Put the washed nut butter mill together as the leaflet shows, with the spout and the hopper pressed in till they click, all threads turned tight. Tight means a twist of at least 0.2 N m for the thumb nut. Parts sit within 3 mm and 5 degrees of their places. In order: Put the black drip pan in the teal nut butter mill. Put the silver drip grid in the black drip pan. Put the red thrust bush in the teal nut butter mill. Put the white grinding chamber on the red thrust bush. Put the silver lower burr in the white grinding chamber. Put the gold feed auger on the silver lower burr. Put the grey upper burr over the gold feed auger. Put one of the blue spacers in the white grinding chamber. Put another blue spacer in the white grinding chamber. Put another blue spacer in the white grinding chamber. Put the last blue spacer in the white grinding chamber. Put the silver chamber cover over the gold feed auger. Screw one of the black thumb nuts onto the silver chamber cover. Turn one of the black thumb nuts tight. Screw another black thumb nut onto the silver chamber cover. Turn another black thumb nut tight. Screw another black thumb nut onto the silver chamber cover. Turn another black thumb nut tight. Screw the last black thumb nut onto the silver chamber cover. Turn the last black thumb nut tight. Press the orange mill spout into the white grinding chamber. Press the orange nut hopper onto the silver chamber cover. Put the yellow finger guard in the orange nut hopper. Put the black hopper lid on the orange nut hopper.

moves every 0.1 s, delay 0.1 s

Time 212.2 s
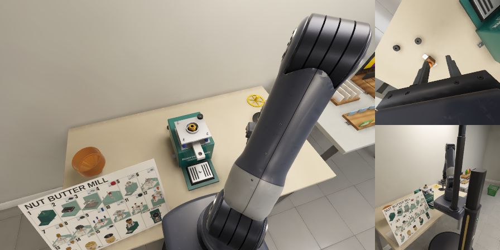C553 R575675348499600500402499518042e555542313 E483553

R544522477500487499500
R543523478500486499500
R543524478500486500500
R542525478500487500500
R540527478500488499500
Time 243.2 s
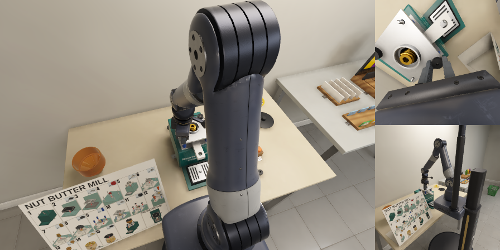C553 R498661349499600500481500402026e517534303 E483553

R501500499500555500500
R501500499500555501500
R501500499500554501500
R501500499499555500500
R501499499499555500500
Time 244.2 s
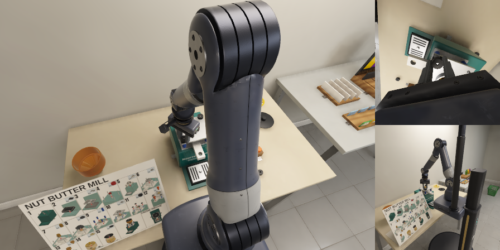C553 R498661349499600501424499565026e517534303 E483553

R501499499500555500500
R501499499500556501500
R501499499500555501500
R501499499500555500500
R501500500499554500500
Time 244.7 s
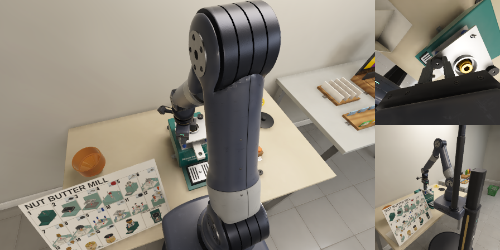C553 R498661349499600501518500598026e517534303 E483553

R501499500499555501500
R501499500500552500500
R501499500500533500500
R501499500500512500500
hold
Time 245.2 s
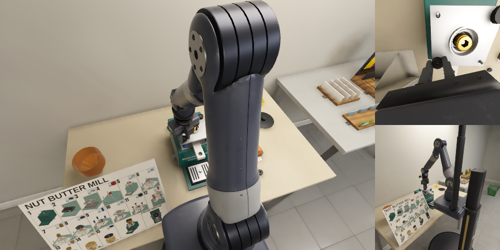C553 R498661349499600500583501555025e517534303 E483553

hold
R501499500500476500510
R501499500500453500508
R501499499500445500500
R501500499501445500500
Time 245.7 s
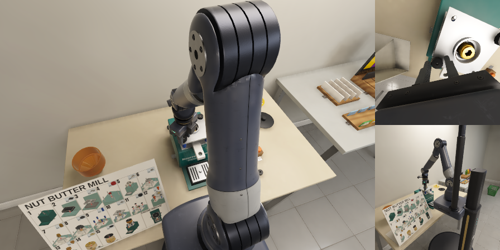C553 R498661349499600500551501586035e517534303 E483553

R501500499501445500500
R500500500500445500500
R500500500500444500500
R501500500500445500500
R501499499500445500500
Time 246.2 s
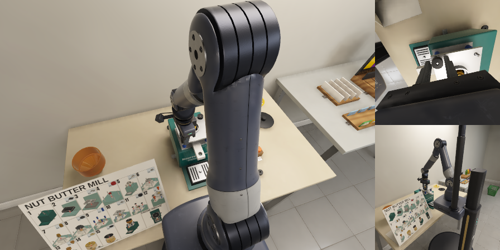C553 R498661349499600500452499588033e517534303 E483553

R500499499500445500500
R500500500501444500500
R501500500501444500500
R501500499500445500500
R501499499500445500500
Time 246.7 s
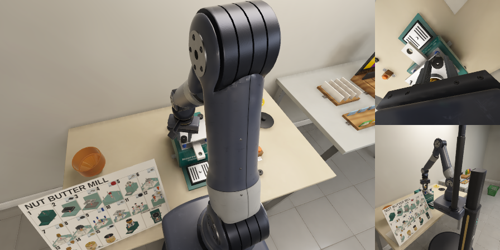C553 R498661349499600500400499503033e517534303 E483553

R501499500500444500500
R501500500501445500500
R500500500501446500500
R500499499500446499500
R501499500500444499500
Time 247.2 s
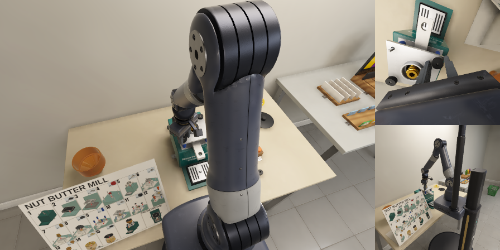C553 R498661349499600500446499416033e517534303 E483553

R501500500500444500500
R501500500500445500500
R500500499501445500500
R500499499501444500500
R501499500500445500500
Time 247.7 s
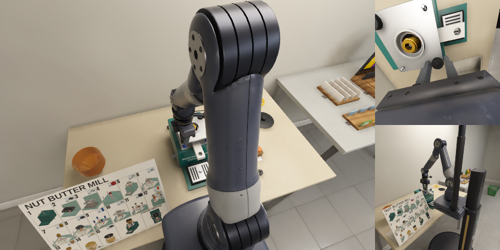C553 R498661349499600500547501412033e517534303 E483553

R501500500500446500500
R500500500500445500500
R500500499500444500500
R501500499500449500500
R501499499500468500500
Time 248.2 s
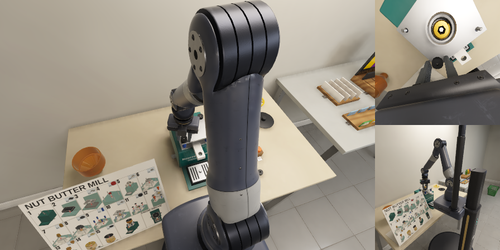C553 R498661349499600500600501495033e516534303 E483553

R501499500
hold
R501500500500500500485
hold
hold
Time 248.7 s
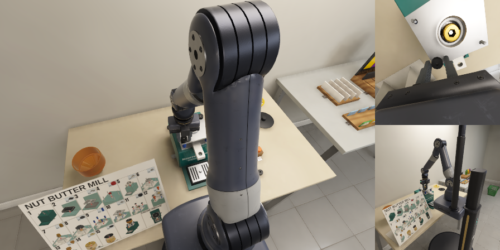C553 R498661349499600500599501514029e517534303 E483553

hold
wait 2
R501499500500523500490
R501500500500546500500
R501500500500554500500
R501499500500555500500
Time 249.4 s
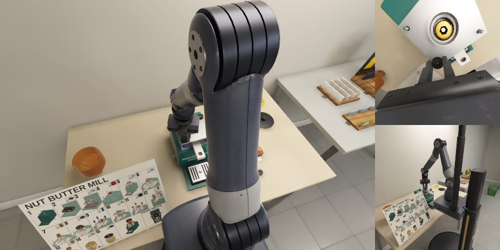C553 R498661349499600500598501481026e517534303 E483553

R501499500500554500500
R501500500500555500500
R501500500500555500500
R501500500500554500500
R501500500500555500500
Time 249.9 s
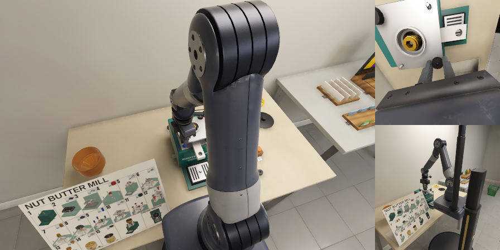C553 R498661349499600500534501406026e517534303 E483553

R501499499500554500500
R501500499500555501500
R501500499500555501500
R501500499500556500500
R501500499499554500500
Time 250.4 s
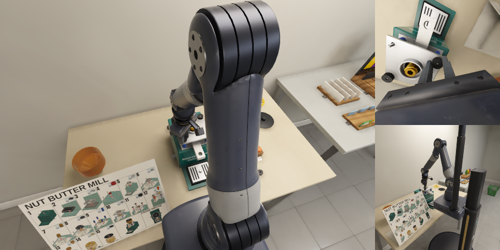C553 R498661349499600501437500423026e517534303 E483553

R501500499500554501500
R501499499500555501500
R501500499499554501500
R501500499499555501500
R501500499500555501500
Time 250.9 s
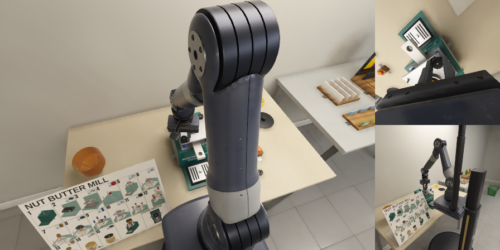C553 R498661349499600501401499513026e516534303 E483553

R501500499500553501500
R501500499500543501500
R501500499500532501500
R501499499500527501500
R501499499500525501500
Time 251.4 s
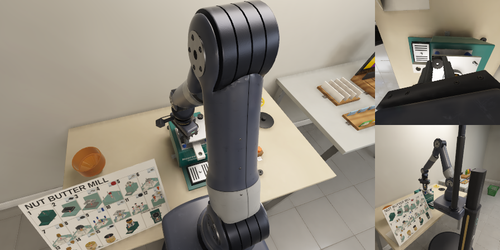C553 R498661349499600500444500583026e516534303 E483553

R501499499500519501500
R501499499500514500500
R501499499500494500500
R501499499500490500500
hold
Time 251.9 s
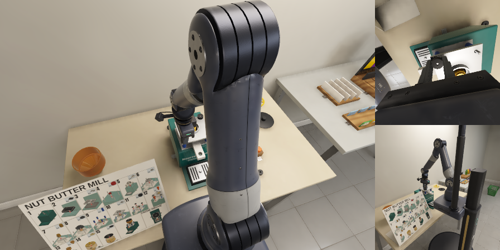C553 R498661349499600500465499594026e517534303 E483553

hold
hold
R500499499500503500500
R500499499500507500500
R500499499500507500500
hold
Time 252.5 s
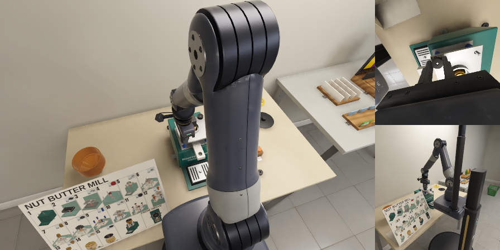C553 R498661349499600500466500594026e516534303 E483553

hold
R500499499500502500511
hold
hold
R501500500
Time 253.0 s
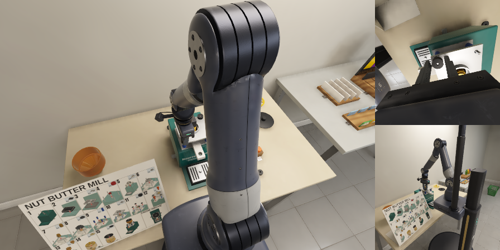C553 R498661349499600500468500595037e516534303 E483553

hold
hold
hold
R500486500
R503474499500499500500
R518473496500496500500
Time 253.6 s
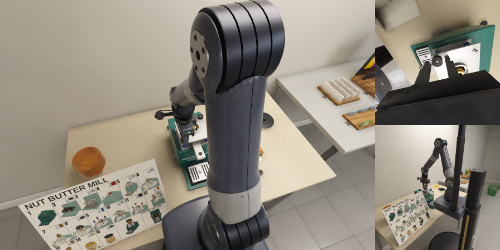C553 R498657349499600500468500595037e517533301 E483553

R535480494500492500500
R546495493500489500500
R550509491500487500505
R552517491500487500500
R551521491500487499500
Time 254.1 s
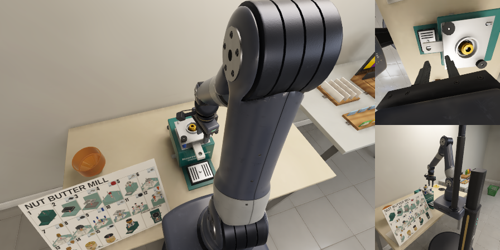C553 R519654346498600500452499588041e526529293 E483553

R550523492499487499500
R549524492499488499500
R549524492500488499500
R550525491500487499500
R549526492500488499500
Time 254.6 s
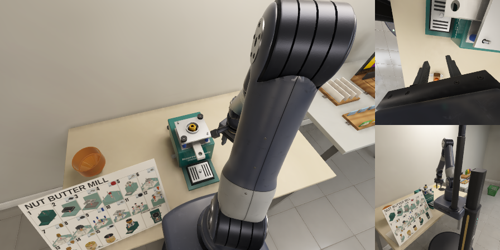C553 R546666342499600500433499574042e537533302 E483553

R548527492500488500500
R547527492500488500500
R547528492501488499500
R545531493501488499500
R544534493500489499500
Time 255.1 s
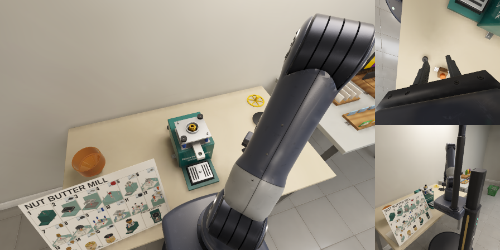C553 R571681337499600500418499557042e556542312 E483553

R540538494500490499500
R533540494500491499500
R521537496
R509530499500498499500
R502517500
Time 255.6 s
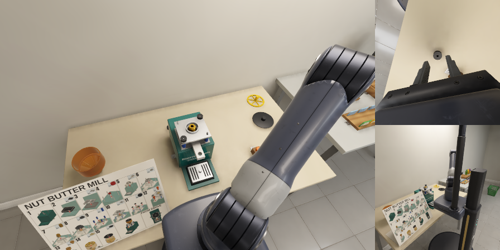C553 R588701335500600500410500545042e576558320 E483553

hold
hold
R499500500
R499502500
R499510500500499500500
R499519501
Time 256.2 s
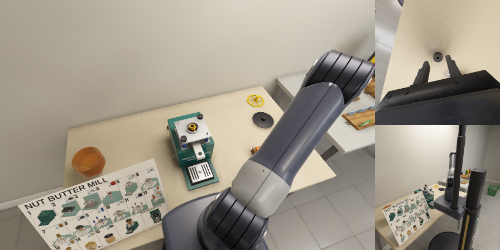C553 R588704335500600500410500544042e578563323 E483553

R499518501
R499512500
R499507500
R500503500
hold
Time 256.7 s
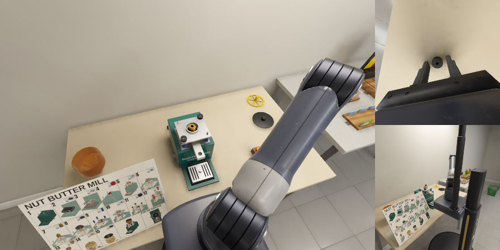C553 R588712335500600500410500543042e581570326 E483553

R500500499501499500480
hold
R499500499500500500500
hold
hold
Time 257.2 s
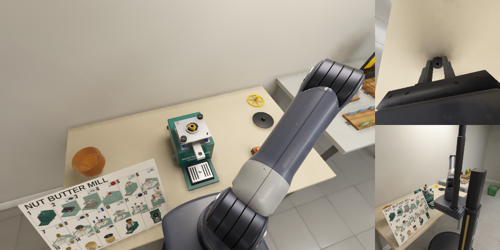C553 R588712335500600501410500543026e581570326 E483553

hold
R500499500500500500495
R499497500
R496484501500499500500
R491469503500496500500
R480460506500491500500
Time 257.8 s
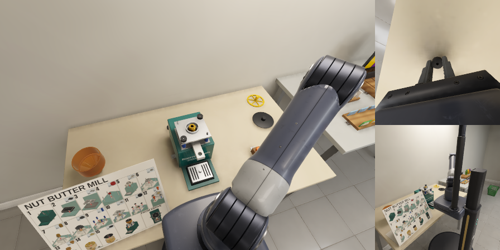C553 R587707336500600501409500542025e579567325 E483553

R470459509500487500500
R464459512500484500500
R462461512500483501500
R461462512500483501500
R461464512500483501500
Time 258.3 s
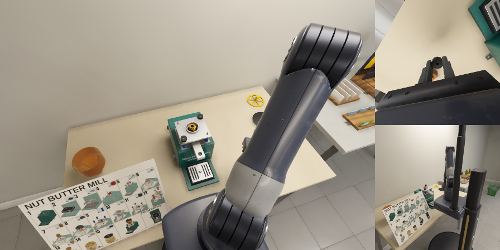C553 R569685341500600501401500515025e560548319 E483553

R460464513500482501500
R459464514500482501500
R459465514500482500500
R459465514500482500500
R459466514500482501500
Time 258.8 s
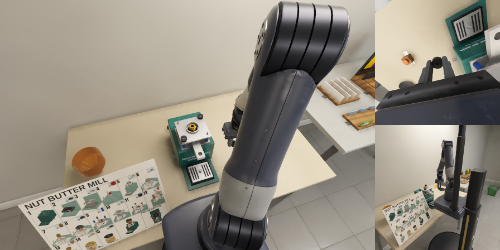C553 R547666349500600501402500481025e540535307 E483553

R459467514500481501500
R458470515500481501500
R460477514500482501500
R470495510500487501500
R484512505500493501500
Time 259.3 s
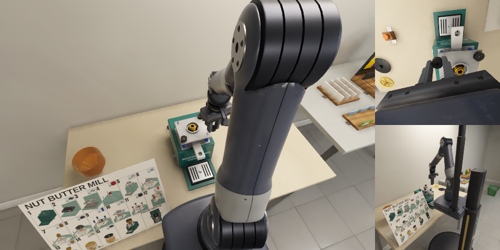C553 R525651356499600500414500449025e529531298 E483553

R495512502
hold
hold
hold
R500504501
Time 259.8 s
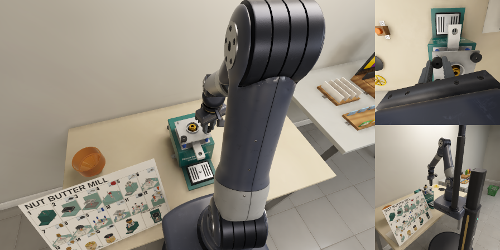C553 R522655356498600500416499446025e528532301 E483553

R500509501501500499500
R500510501
R500509500
R500507500
R500505499
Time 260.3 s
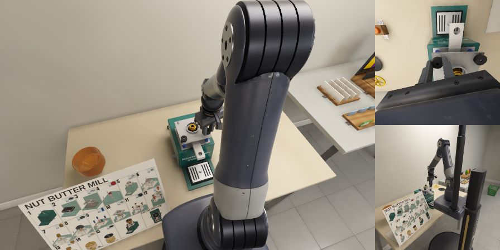C553 R522659357499600501416500446025e527534305 E483553

R500503499
R500501500500500500507
R500500500500500500505
hold
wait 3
R500500500500521501500
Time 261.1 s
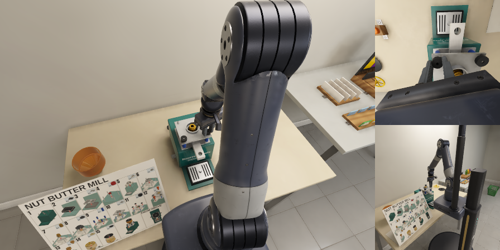C553 R522660357499600501416500446025e527534306 E483553

R500500500500542501500
R500500499500551500500
R500500499500551501500
R500500499500550501500
R500500499500550501500
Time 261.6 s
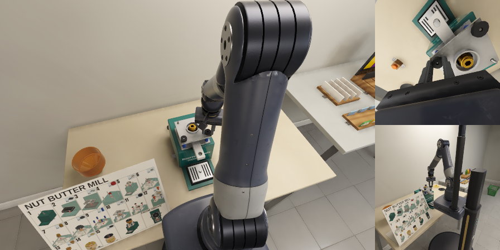C553 R522660357500600501402499521025e527534306 E483553

R500500499500551501500
R499500500500550501500
R499500500500550501500
R499500500501551501500
R499500500501551501500
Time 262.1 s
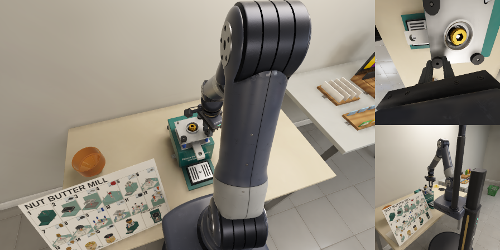C553 R522660357500600500460500591025e527534306 E483553

R499500500501551501500
R499500500501550501500
R499500500501550501500
R499500500501550501500
R499500500501551501500
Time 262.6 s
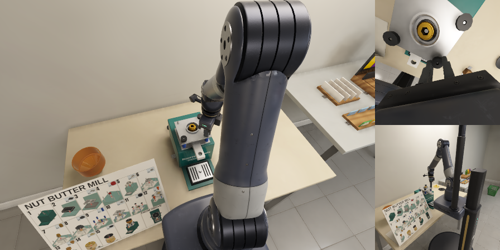C553 R522660357500600500552500586025e527534306 E483553

R499500500501550501500
R499500501501546501500
R499500501501529501500
hold
hold
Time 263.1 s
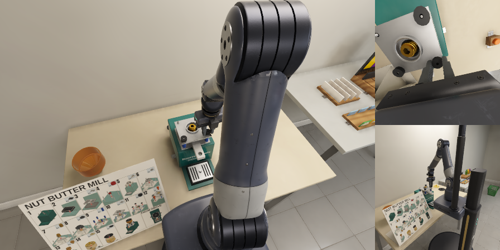C553 R522660357499600500596501529025e527534306 E483553

R500500501501500500500
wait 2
R500500501501476500510
R500500501501453500500
R500500500501446500500
R500500499501445500500
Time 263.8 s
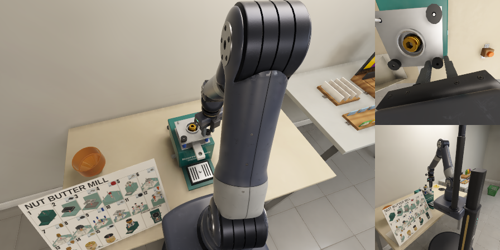C553 R522660357499600501580500559035e527534306 E483553

R500499499500444500500
R500499500500444500500
R500500500500445500500
R501500500500446499500
R501500499500445499500
